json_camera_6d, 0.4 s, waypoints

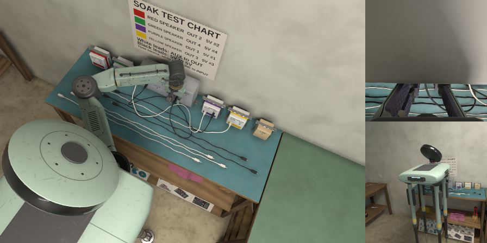R -36 -108 1334, -5 39 92, 91 40 -12, 20. Base. Camera 1225, 7 -43 -90
{"arm": {"position": [-0.036, -0.108, 1.334], "rotation": [0.412, -0.831, 0.374, 0.910, 0.397, -0.122], "gripper": 0.020}, "base": [0.000, 0.000, 0.000]}

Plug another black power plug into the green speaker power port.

{"arm": {"position": [-0.041, -0.110, 1.314], "rotation": [0.404, -0.834, 0.376, 0.913, 0.389, -0.119], "gripper": 0.020}, "base": [0.000, 0.000, 0.000]}
